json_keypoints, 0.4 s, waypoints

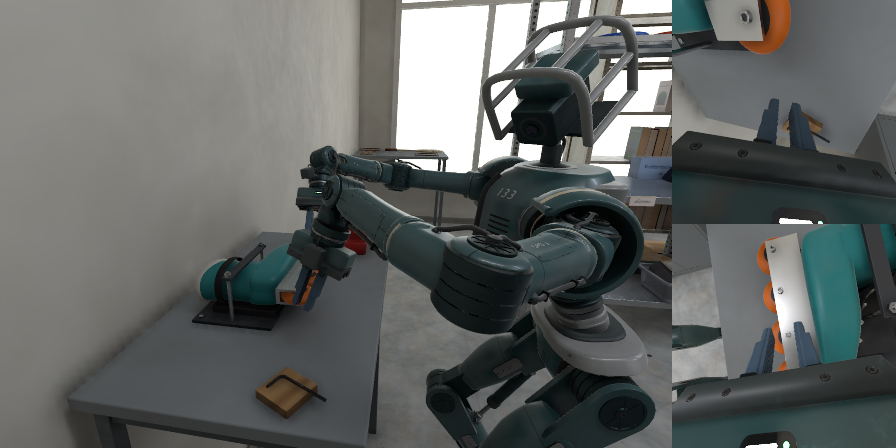R 533 20 141, 0 57 -82, 100 1 0, 26. L 498 262 103, 33 15 -93, -92 28 -28, 15. Base. Camera 330 831 438, 18 -94 -30, -98 -18 -1
{"right": {"points": [534.0, -47.9, 239.4, 510.4, 19.9, 140.5, 556.5, 20.4, 140.6]}, "left": {"points": [458.3, 243.4, 214.7, 482.4, 266.7, 98.2, 514.4, 257.1, 108.1]}, "base": [0.0, 0.0, 0.000]}

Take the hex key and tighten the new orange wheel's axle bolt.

{"right": {"points": [533.2, -48.3, 239.6, 510.2, 19.4, 140.5, 556.3, 19.7, 140.8]}, "left": {"points": [390.7, 307.0, 185.3, 432.1, 326.0, 72.9, 458.2, 341.1, 90.5]}, "base": [0.0, -0.1, 0.000]}
